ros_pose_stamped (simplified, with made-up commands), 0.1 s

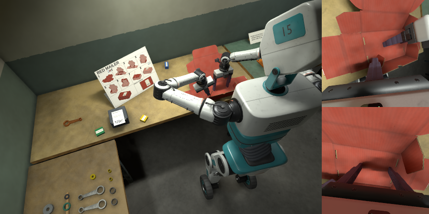R 493 -14 816, -11 -1 -99, 8 -100 0, 99. L 427 116 857, 13 -40 -91, 4 -91 40, 0. Base. Camera -380 553 1895, 60 -6 -80, -20 -98 -7
right_pose: {position: {x: 0.4932, y: -0.0135, z: 0.8158}, orientation: {x: 0.998, y: 0.042, z: -0.054, w: 0.002}}
right_gripper: {position: 0.0994}
left_pose: {position: {x: 0.4268, y: 0.1156, z: 0.8566}, orientation: {x: 0.977, y: 0.031, z: 0.059, w: 0.204}}
left_gripper: {position: 0.0000}
base: {forward: 0.0000, left: 0.0000, turn_left: 0.000}

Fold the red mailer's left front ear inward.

right_pose: {position: {x: 0.4915, y: -0.0152, z: 0.8020}, orientation: {x: 0.997, y: 0.043, z: -0.061, w: 0.005}}
right_gripper: {position: 0.0997}
left_pose: {position: {x: 0.4143, y: 0.0889, z: 0.8437}, orientation: {x: 0.963, y: 0.030, z: 0.061, w: 0.260}}
base: {forward: 0.0001, left: -0.0001, turn_left: 0.000}
